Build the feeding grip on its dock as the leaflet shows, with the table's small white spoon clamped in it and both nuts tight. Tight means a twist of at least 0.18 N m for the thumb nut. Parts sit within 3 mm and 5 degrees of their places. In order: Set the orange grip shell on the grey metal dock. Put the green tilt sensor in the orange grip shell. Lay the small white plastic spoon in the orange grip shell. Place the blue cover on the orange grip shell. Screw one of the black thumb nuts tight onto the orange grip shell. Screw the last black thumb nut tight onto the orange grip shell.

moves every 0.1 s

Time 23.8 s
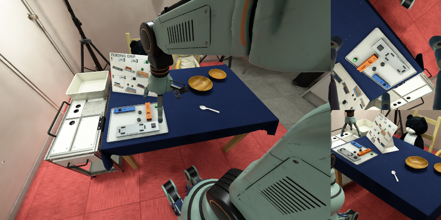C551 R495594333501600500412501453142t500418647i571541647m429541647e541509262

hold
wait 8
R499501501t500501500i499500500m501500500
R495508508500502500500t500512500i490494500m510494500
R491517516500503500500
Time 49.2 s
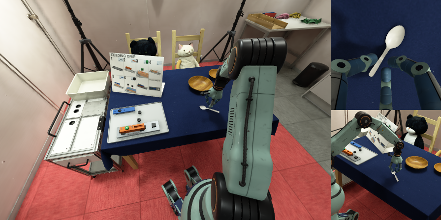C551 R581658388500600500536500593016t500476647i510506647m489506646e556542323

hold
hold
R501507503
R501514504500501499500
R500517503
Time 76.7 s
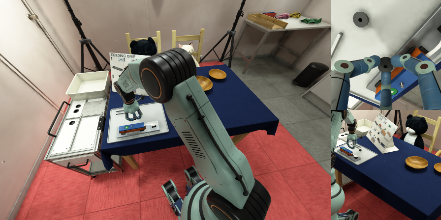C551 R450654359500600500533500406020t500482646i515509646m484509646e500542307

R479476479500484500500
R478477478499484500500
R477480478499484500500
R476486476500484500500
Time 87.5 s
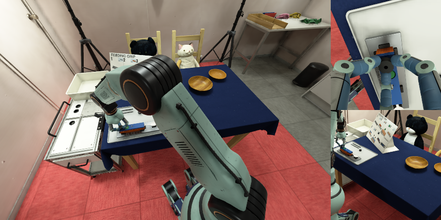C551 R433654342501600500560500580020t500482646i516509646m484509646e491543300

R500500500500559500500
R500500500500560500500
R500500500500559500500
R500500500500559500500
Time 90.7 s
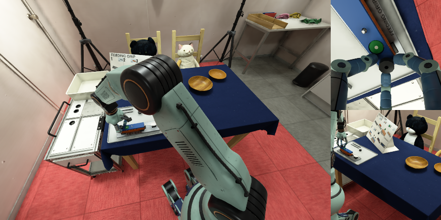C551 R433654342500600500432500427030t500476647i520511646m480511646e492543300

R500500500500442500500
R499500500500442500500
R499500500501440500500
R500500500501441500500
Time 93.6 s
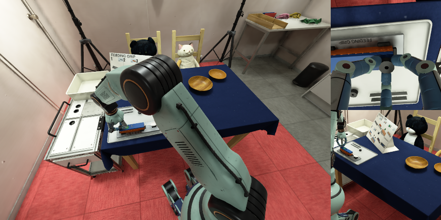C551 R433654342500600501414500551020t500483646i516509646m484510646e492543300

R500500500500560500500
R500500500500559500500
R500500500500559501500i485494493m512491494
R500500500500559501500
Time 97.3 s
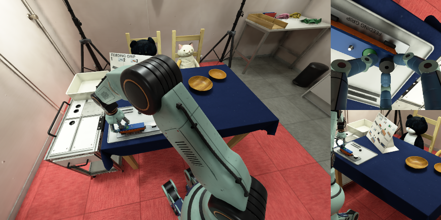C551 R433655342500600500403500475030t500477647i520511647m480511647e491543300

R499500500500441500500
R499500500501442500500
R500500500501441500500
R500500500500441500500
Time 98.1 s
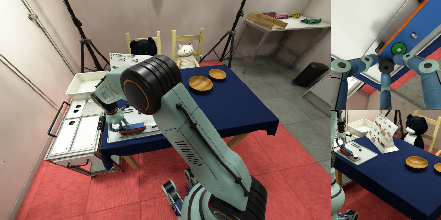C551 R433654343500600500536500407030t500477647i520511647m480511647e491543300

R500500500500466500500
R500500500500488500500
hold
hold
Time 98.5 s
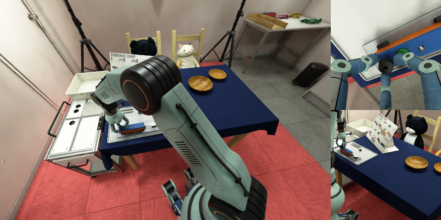C551 R433655342501600500571500429030t500477647i520511647m480511647e491543300

R500500500500501500500t500505500i495497500m504498500
R499500500500502500500
R499499500500504500500t500505500m504498500
R500500500500508500500t500505500i499500500m502499500
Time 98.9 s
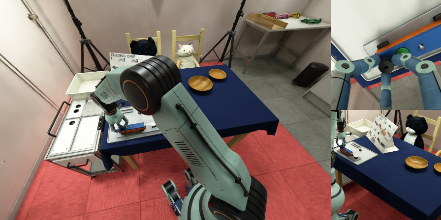C551 R432654342501600500567500426023t500481647i517510647m483510647e491543300

R500500500500527500500t500503499i495498498m504498498
R500500500500548500500t500506497i490495495m509494496
R501500500500557500500t500510495i484492492m514491493
R501500500500559500500t500510495i484492492m513491493
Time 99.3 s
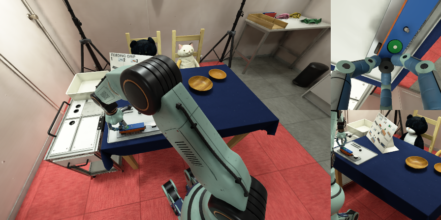C551 R433655342500600500503500400020t500483646i516509647m484510646e491543300

R500500500500559500500
R500500500500560500500
R500500500500560500500
R500500500500559500500
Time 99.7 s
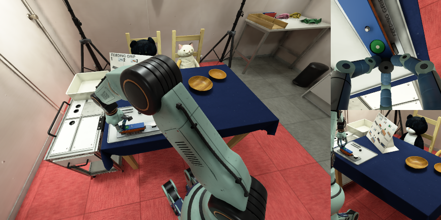C551 R433655342500600501423501436020t500483646i516509647m484509646e491543300

R500500500500559500500
R500500500499559500500
R500500500499559500500
R500500500500559500500
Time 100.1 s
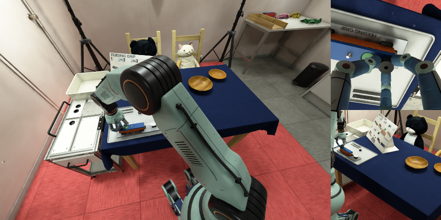C551 R433655342500600500402500520020t500483646i516509647m484509646e491543300

R500500500500560500500
R501500500500559500500
R500500500500559500500
R500500499500558500500
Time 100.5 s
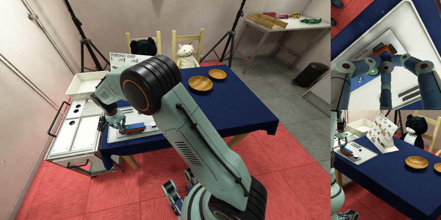C551 R433655342501600500455500589020t500483646i516509647m484509646e491543300

R500500500500560500500
R500500500500559500500
R500500500500559501500
R500500500500559501500
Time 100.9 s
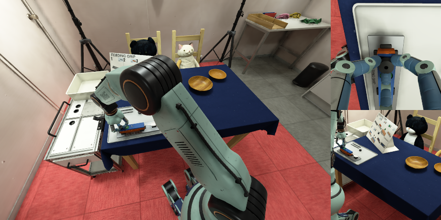C551 R432655342500600501542499591020t500483646i516509647m484509646e491543300

R500500500500558500500i485494492
R500500500499558500500
R500500500500559500500
R500500500500559500500
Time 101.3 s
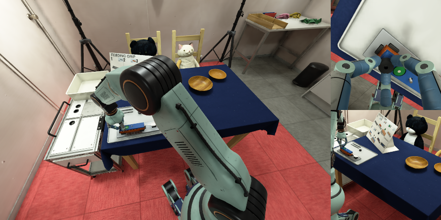C551 R432655342500600500597500524020t500483646i516509646m484509646e491543300

R500500500500559500500
R500500500500555500500
R500500500500535500500
R500500500500513500500
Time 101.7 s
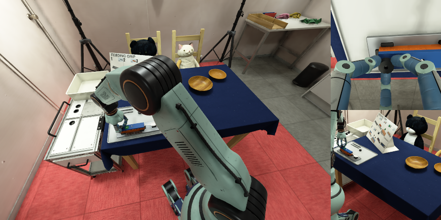C551 R432655342500600500592500461020t500483646i515509646m484509646e491543300

Rt500508496i488495494m511493494
Rt500507497i490496496m509495496
Rt500505498i492497497m507496497
R500500500500497500500t500502499i497499499m502499499
R500500500500491500500t500499500i501500500m499500500
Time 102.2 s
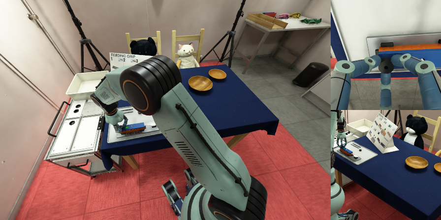C551 R432655342500600500593500462021t500482646i516509647m483509647e491543300

R500500500500471500500t500497500i503501500m498501500
R500500500500451500500t500496500i503502500m497502500
R500500500500443500500
R500500499500442500500
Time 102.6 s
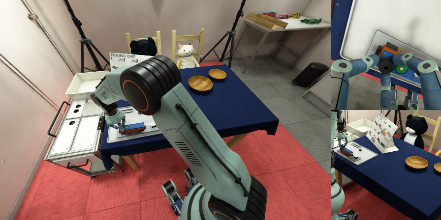C551 R432655342500600500597500524028t500478647i519511647m480511647e491543300

R500500499500441500500t500499500i501500500
R501500500500440500500t500499500
R501500500500440500500i501500500
R500500500500441500500
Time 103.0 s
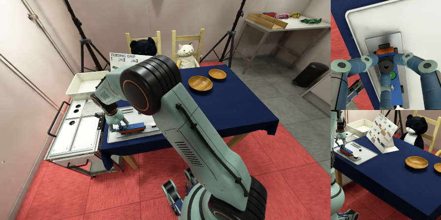C551 R433655342501600500541500591030t500477647i520511647m480511647e491543300

R500500500500442500500
R500500500500442500500
R500500501500441500500
R500500501500442500500
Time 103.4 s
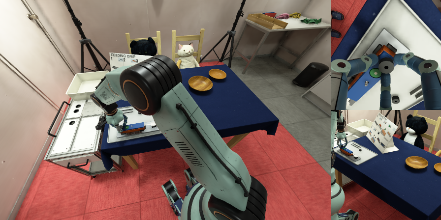C551 R433655342500600500455500589031t500477647i520511647m480511647e491543300

R500500500500441500500
R500500500500442500500
R500500500500441500500
R500500501500441500500
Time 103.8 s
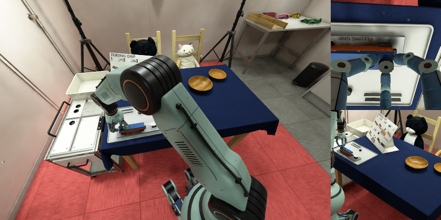C551 R433655342500600500402500519031t500477647i520511647m480511647e491543300

R500500501500441500500
R500500500500441500500
R500500500501441500500
R500500500501441500500
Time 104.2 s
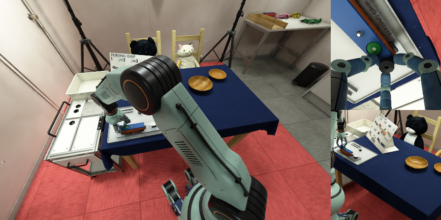C551 R433655342500600500424500435031t500477647i520511647m480511647e491543300

R500500500500442500500
R500500500500442500500
R500500500500440500500
R499500500500441500500
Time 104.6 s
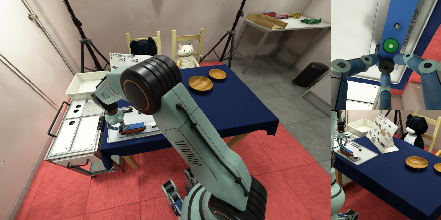C551 R433655342500600500503500400031t500477647i520511647m480511647e491543300

R499500500501441500500
R500500499501445500500
R500500499500466500500
R500500500500488500500
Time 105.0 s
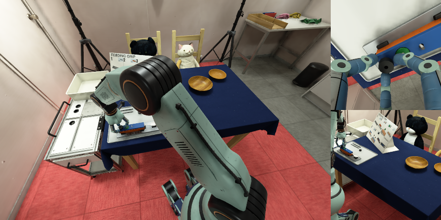C551 R432655342500600500569500428031t500477647i520511647m480511647e491543300

hold
hold
R500500500500501500500t500505500i495497500m505498500
R500499500500502500500
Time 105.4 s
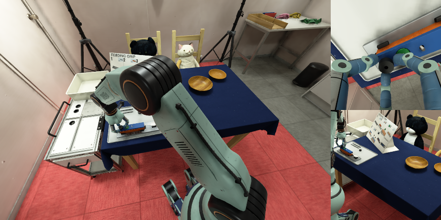C551 R432655342500600501570500429027t500479647i518510647m481511647e491543300

R500499500500504500500t500505500m505498500
R500500500500509500500t500504498i493496497m507496497
R500500500500527500500t500507496i488494494m511494494
R501500501500547500500i489495494m509494494
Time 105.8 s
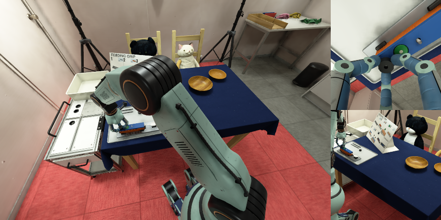C551 R432655342500600501546500411021t500482646i517508647m485510646e491543300

R501500501500556500500
R500501500500560500500t500510496i486494492m512492493
R500501500499559500500t500512494i483492490m516490491
R500500500499558500500t500513494i481491490m518489490
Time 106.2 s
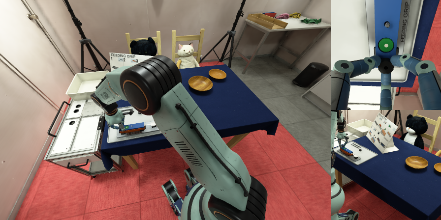C551 R433655342500600500459500409020t500482645i516508646m484509646e491543300

R501500500500559500500t500513494i481491490
R501500500500559500500
R501501500500559500500t500513494i481490489
R500501500500559500500
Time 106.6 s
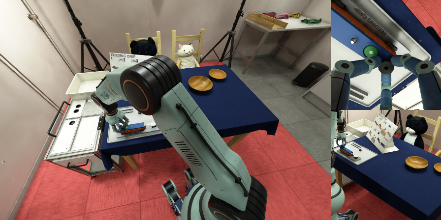C551 R433655342500600500403500475020t500483645i516509646m484510646e491543300

R500501500500559500500
R501501501500558500500t500512495i482491490m516488491
R501501501500558500500
R501501501500554500500
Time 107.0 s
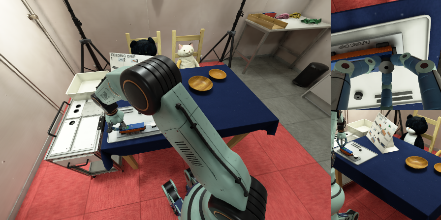C551 R433655343501600501419500558020t500483646i517507646m486510646e491543300

R502501501500535500500t500511494i481494490m513488491
Rt500511495i481495491m512488492
R501501500m511488492
Rm511487492
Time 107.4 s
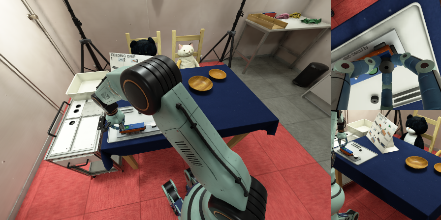C551 R433655343501600501432500574020t500483645i517507646m486511646e491543300

R501501500500504500500
R501501500500523500500
R501501500500540500500
R501501500500530500500i480496491m511486492
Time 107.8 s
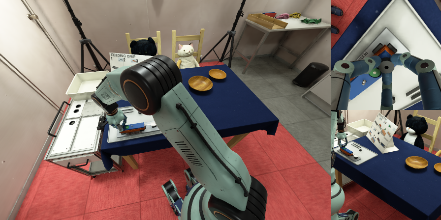C551 R433655343501600501463500593020t500483646i518507646m486511645e491543300

R501501500500512500500
hold
Ri479498491m509485493
R501501500500503500500
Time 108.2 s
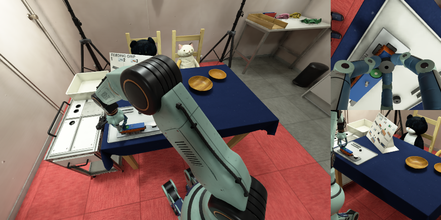C551 R433655342500600501468500595020t500483646i518507646m486511645e491543300

R501501499500512500500
R501501499500520500500
R500501500500515500500t501511495i478499490m509484492
hold
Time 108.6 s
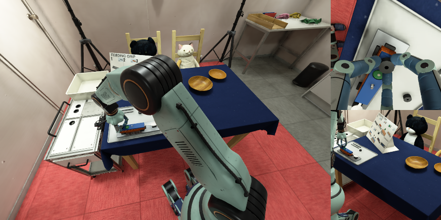C551 R433655342500600501487499599020t500483646i518507646m486511646e491543300

Rt501511495i478500491m508483492
hold
R501501499500503500500
R501501499499513500500
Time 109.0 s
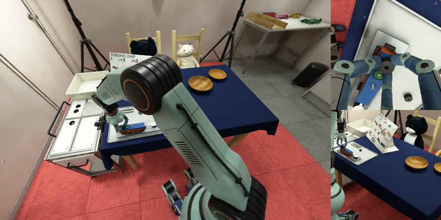C551 R433655342500600501491499600020t500483645i517507646m486511646e492543300

R500501499499522500500t501511495i477501490m509481492
R500501500500517500500
R501501500t501509496m514489492
R501501500500502500500t501507496i478501491m514491492
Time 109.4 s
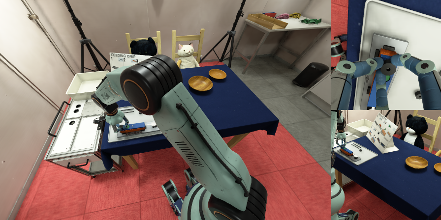C551 R433655342500600501510499600017t500488644i516509646m482498644e492543300

Rt501504498i480500492m515500495
Rt501501500i486496494m509501498
Rt501500500i493499497m504501499
Rt500499500i501500500m499500500
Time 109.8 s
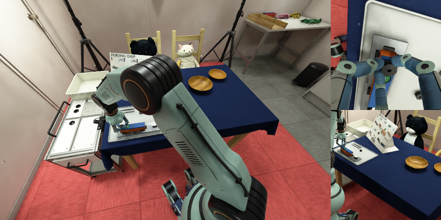C551 R433655342500600501511500599016t500488644i516510646m483497644e492543300

Rt500498500i502501500m498501500
Rt500496500i503502500m496503500
Rt500486501i509506500m490510501
Rt500486502i510507500m489515502
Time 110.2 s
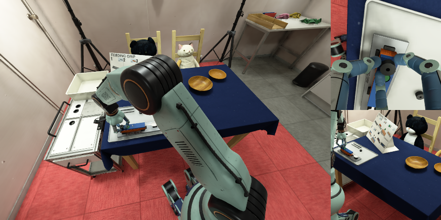C551 R433656342500600500511500599031t500479644i522513646m477502644e492543300

Rt500489502i506504500m493516502
Rt500495502i502501500m498510502
Rt500497501
Rm500504501
Rm500504501
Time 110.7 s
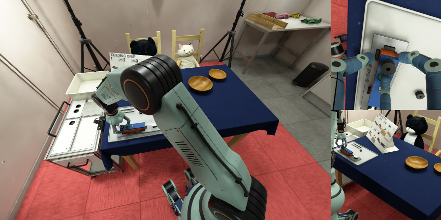C551 R433655342500600500511500599044t500470646i526515646m474515646e492543300

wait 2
R500500500m500503501
hold
R500500500m499501501
R500499501m499501501
Rm499500501
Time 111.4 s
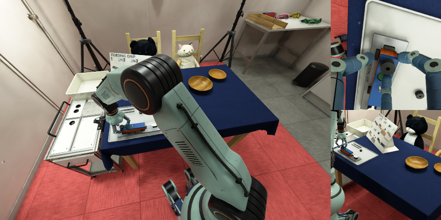C551 R433655342500600500511500599045t500470646i526515646m474517647e492543300

Rm500499500
Rm500498499
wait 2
R500499501t500508500i493496500m507495500
R501499502500501500500t500511500i490494500m510494500
R501499502t500511500i490494500m510494500
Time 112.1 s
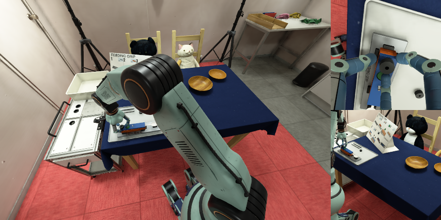C551 R433655343500600500511500599033t500476646i522513647m478512647e492543300

R500500501500501500500t500505500i495497500m505498500
R500500500500502500500t500507497i491495496m509495496
R500500500t500514492i481489488m519489488
R500500500500501500500t500521488i473484481m528484481
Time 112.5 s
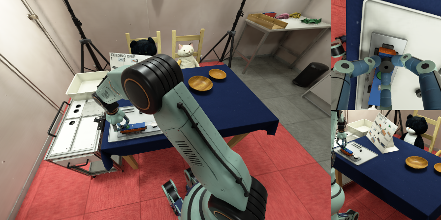C551 R434655343500600500513500599020t500483645i516509646m484509646e492543300

R500500500500501500500
R500500500500502500500
R500500500500502500500t500520489m526485482
R500501500500503500500i474486482
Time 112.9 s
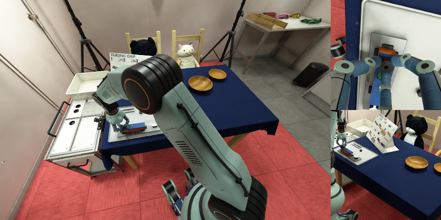C551 R434655343500600500515500599019t500483645i516508645m485509645e492543300

R500502500500505500500
R500502500500510500500t500518491i476488485m523486485
R501501500500516500500t500516492i478489487m520487487
R501501499500523500500t500518490i474489484m522484484
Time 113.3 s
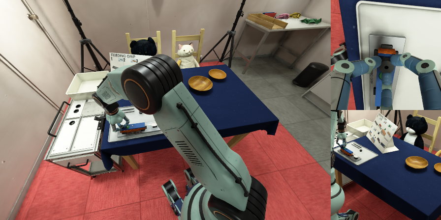C551 R434655343500600500530500595019t500483645i517507645m486510645e492543301

R501501499500526500500t500521488i470488481m524482482
R501501499500518500500t500523486i466488477m525479479
Ri465490477m523477480
R500501500i464492477m521475480
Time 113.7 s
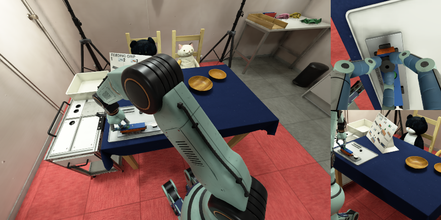C551 R434655343500600501553500585019t500484645i519504645m489513644e492542300

Rm521474480
R500501500500502499500
R500501500500507499500i463494477m520473480
R500501500500512500500
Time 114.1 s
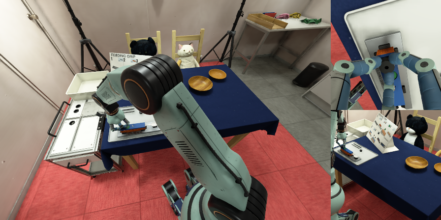C551 R434655343500600501558499581019t500484645i517503645m488513645e492543300

R501501500500509500500t501523487i464495478m520471479
R501501499499504500500t501523487i465497479m521470478
hold
R501501500500501500500t501523486i465499479m520468478
